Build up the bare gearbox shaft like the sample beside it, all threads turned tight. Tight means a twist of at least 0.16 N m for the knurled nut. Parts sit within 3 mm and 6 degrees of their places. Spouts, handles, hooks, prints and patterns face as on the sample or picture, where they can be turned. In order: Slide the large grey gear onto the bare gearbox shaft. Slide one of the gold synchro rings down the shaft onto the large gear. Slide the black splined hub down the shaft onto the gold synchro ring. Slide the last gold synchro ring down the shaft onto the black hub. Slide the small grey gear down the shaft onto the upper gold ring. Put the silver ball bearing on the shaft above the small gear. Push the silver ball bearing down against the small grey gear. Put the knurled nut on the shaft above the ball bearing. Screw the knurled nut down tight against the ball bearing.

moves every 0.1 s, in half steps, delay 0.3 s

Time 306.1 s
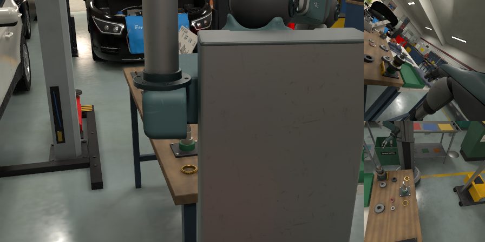C521 R568632509522588541550453573096t515488623i521606624m504606625e579536518

hold
B500500502
B500500509
B500500519
B500500529
B500500537
B500500545
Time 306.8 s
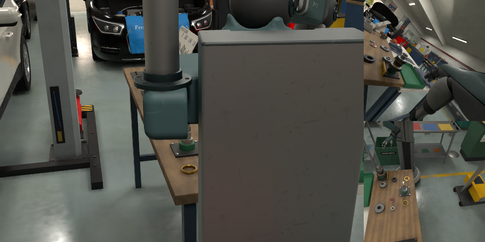C521 R566632510521588542548453574096t515488623i521606624m504606625e577536519

R498500500 B500500553
B500500560
B500500566
B500500571
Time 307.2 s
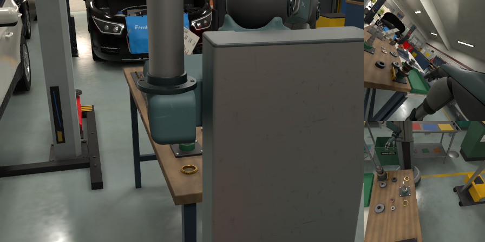C521 R556632513515588544538454580096t515488623i521606624m504606625e565536524

B500500575
B500500579
B500500582
B500500584
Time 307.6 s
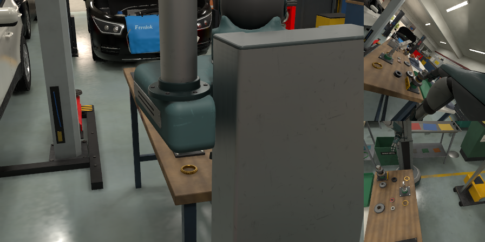C521 R539632516506588546521454586096t515488623i521606624m504606625e545536528

B500500584
B500500583
B500500581
B500500578
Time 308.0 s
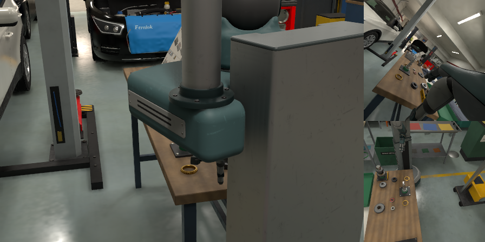C521 R518632514495588546499454589096t515488623i521606624m504606625e521536528

B500500574
B500500570
B500500564
B500500558
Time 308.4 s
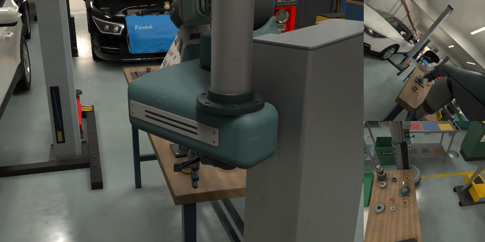C521 R499632508484588544479454586096t515488623i521606624m504606625e500536522

B500500550
B500500541
B500500533
B500500524
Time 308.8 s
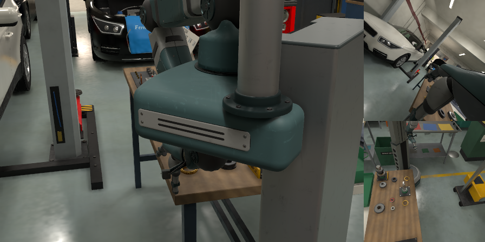C521 R486632501477588540464453581096t515488623i521606624m504606625e484536514

R500500502 B500500516
hold
B506500504
B517500506
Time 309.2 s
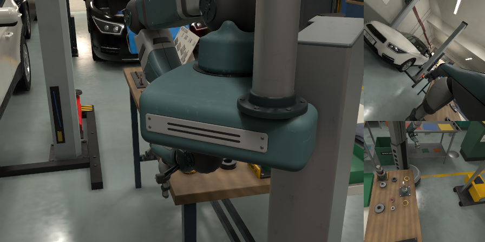C521 R481632497474588539458454578096t515488623i521606624m504606625e478536510

B529500512
B540501517
B550501521
B557501523
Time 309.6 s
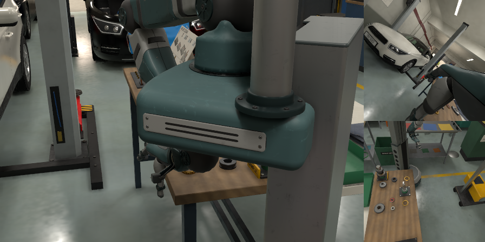C521 R475632499473588538457453577096t515488623i521606624m504606625e471536512

B563501526
B566502529
B567502529
B565502527
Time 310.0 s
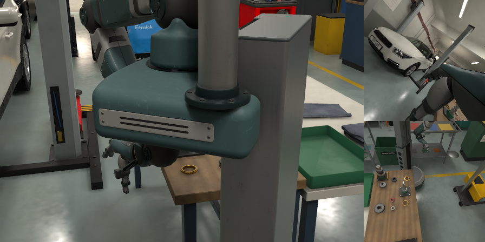C521 R448632504470588536451453574096t515488623i521606624m504606625e444536517

B562502525
B557501523
B549501519
B539501517
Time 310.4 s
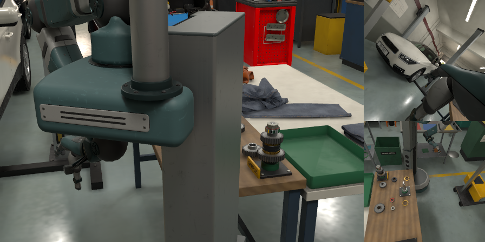C521 R417632508467588533445454569096t515488623i521606624m504606625e412536521

R504498499 B528501513
B517500506
B507500500
B504500495
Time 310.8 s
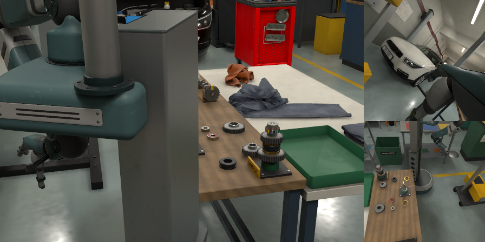C521 R397632509466589532441454567096t515488623i521606624m504606625e391536522

B507500489
B514500482
B520500475
B525500467
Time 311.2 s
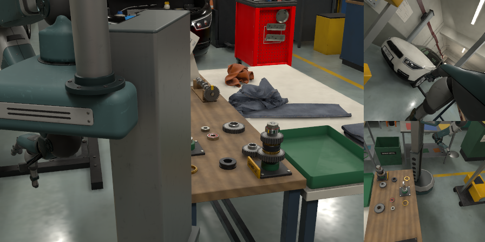C521 R396632510466588532442453567096t515488623i521606624m504606625e390536522

B530499460
R502500500 B534499454
B539498449
B543498443
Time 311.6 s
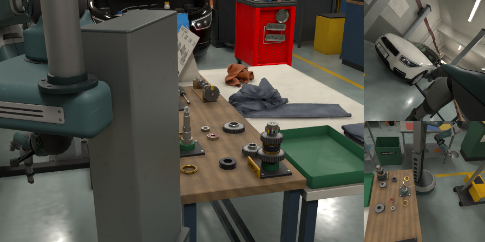C521 R390632519469588535449453572096t515488623i521606624m504606625e386536532

B547497438
B551497435
R502500502 B555497430
B558496426
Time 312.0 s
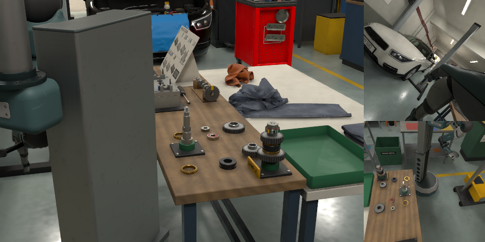C521 R384632536475588540461453580096t515488623i521606624m504606625e382536549

B560495421
B562495420
B563495420
B565495417
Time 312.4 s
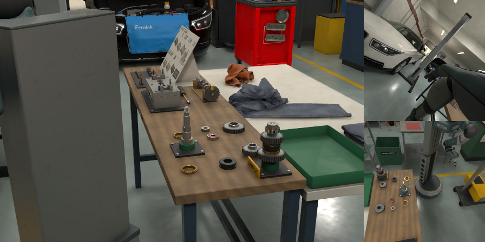C521 R381632559485588544480453586096t515488623i521606624m504606625e381536573

B567494415
B568494414
B568494414
B567494416
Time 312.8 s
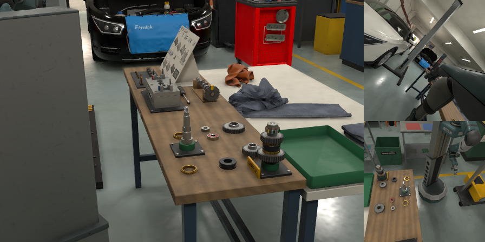C521 R382632586496588547501453588096t515488623i521606624m504606625e386536599

B566494417
B565495419
B563495421
B561495422
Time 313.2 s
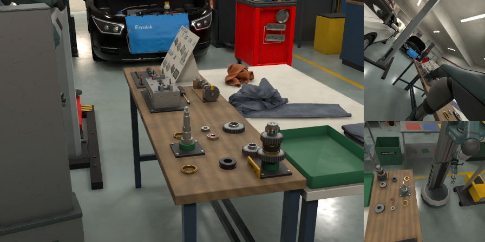C521 R391632613508588546524453585096t515488623i521606624m504606625e398536624

B559495424
B556495429
B553496433
B550496439
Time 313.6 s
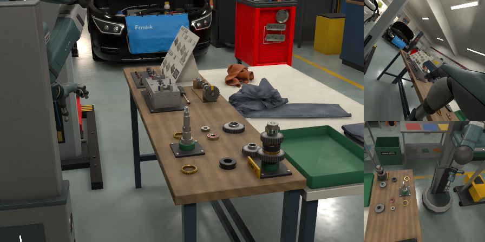C521 R405632634519588543543454577096t515488623i521606624m504606625e415536644

B547496443
B542497448
B537497455
B533498461
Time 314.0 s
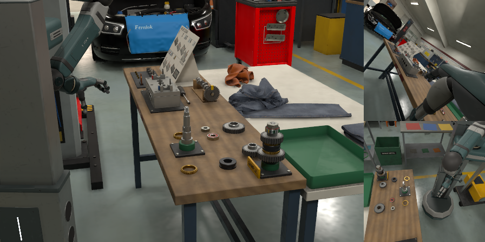C521 R420632649527588538558454567096t515488623i521606624m504606625e432536657

B528498468
B523498475
B518499481
R498500498 B513499488
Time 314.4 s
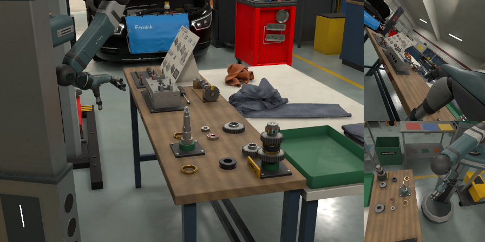C521 R432632658532588534566454559096t515488623i521606624m504606625e444536664

R498500500 B507499494
hold
hold
hold
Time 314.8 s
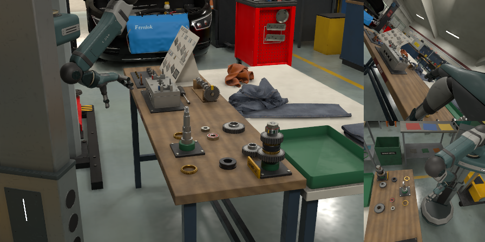C521 R436633661533588533569454556096t515488623i521606624m504606625e449536667

hold
hold
hold
hold
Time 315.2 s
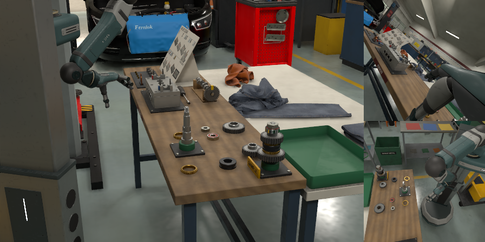C521 R436632661533588533568453556096t515488623i521606624m504606625e448536667

hold
hold
B500500500
Ri499500500m500490500
Ri497500500m500466493
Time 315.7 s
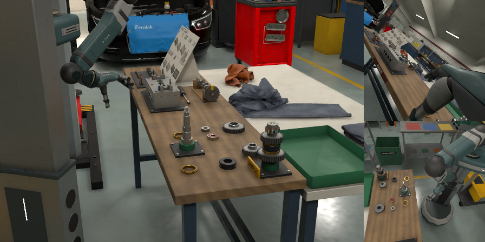C521 R436632661533588533569454556096t515488623i521606624m504606625e449536666

Ri495500500m501445471
Ri495500500m502451457
Rm502473461
hold
Rm500498492
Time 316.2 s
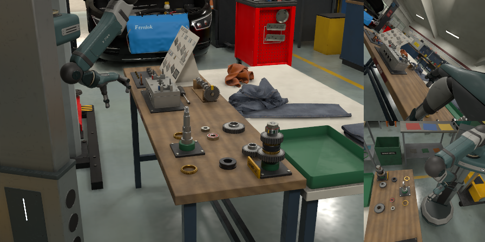C521 R436632661533588533569453556079t515488623i517605624m505560608e449536666

Rm500499495
R504500501
R522504502502508502500
R548510502501514506500m500500499
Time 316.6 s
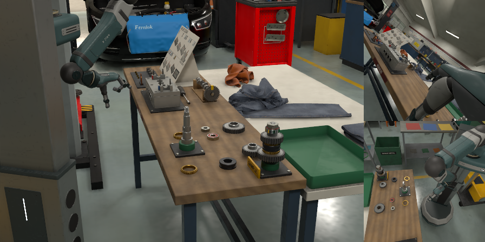C521 R436632661533588533569453556072t515488623i515605624m506544578e449536666

R575516502502522511500
R595518502504528515500
R603520501507530517500
R607520502507530519500
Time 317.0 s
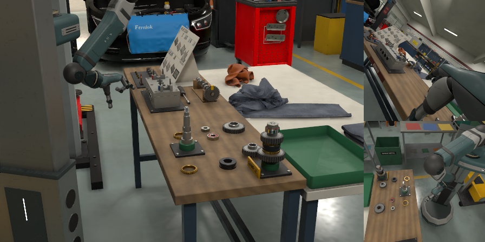C521 R443634661533589531574455551072t515488623i515605624m506544575e453531662

R607520502509528520500
R605520501511528520500
R604520499513528518500
R604520497513528518500
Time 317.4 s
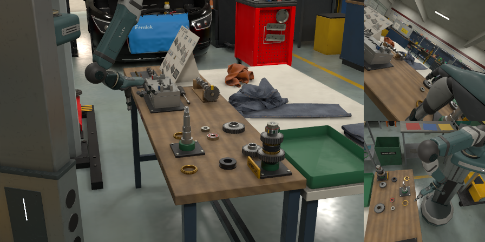C521 R465639662527592530588464531072t515488623i515605624m506544575e460520652

R604520497513526516500
R602520499515526517500
R602520499518526515500
R604520497518528515500
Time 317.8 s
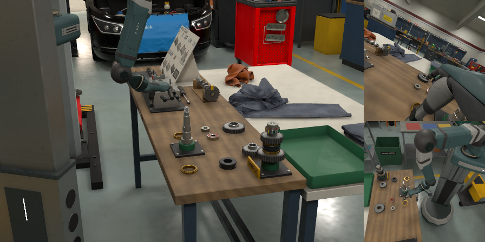C521 R487643663520592535596475509072t515488623i515605624m506544575e464517644

R604522495518526513500
R606522496518526511500
R606524497519524507500
R604524497517524507500
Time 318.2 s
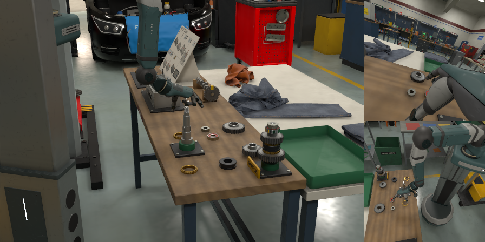C521 R508648664517589543598487487072t515488623i515605624m506544575e466519639

R600522496515520505500
R594520496514518502500
R576518496512514502500
R553512497508510501500
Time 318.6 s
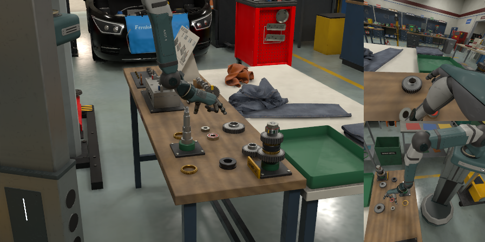C521 R531653664520584551595496469072t515488623i515605624m506544575e467529635

R529506497
hold
hold
hold
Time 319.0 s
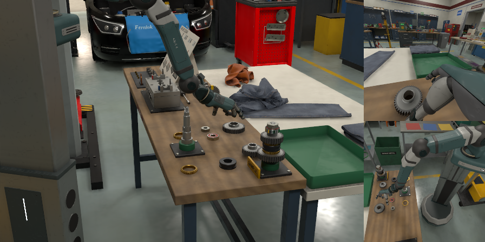C521 R545656664523580555592501461072t515488623i515605624m506544575e467538633

hold
hold
R504516511500498500500
R510532522500496500500
R513546531500496500500
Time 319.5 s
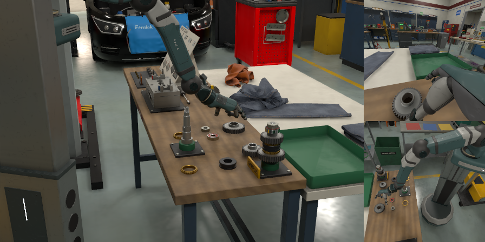C521 R546656664524580555592500460072t515488623i515605624m506544575e467538633

R513550533500496500500
R510544528500496498500
R509532520500496498500
R506520513
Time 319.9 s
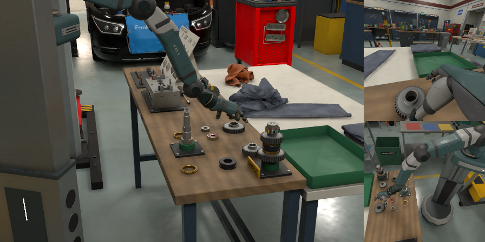C521 R548663669522580556593501463072t515488623i515605624m506544575e463551634

R505514509
hold
hold
hold
